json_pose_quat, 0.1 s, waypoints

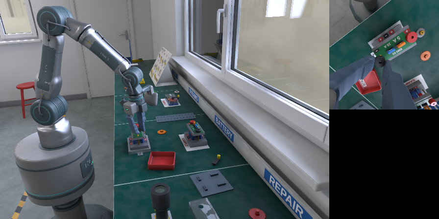R 463 -38 114, 5 4 -100, 59 80 6, 24. Base. Camera 647 -1026 629, -7 92 -39, 100 5 -5
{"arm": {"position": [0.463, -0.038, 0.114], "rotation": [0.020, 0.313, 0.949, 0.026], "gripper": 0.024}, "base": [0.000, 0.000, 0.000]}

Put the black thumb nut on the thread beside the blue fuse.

{"arm": {"position": [0.459, -0.035, 0.104], "rotation": [0.020, 0.312, 0.949, 0.027], "gripper": 0.014}, "base": [0.000, -0.001, 0.000]}
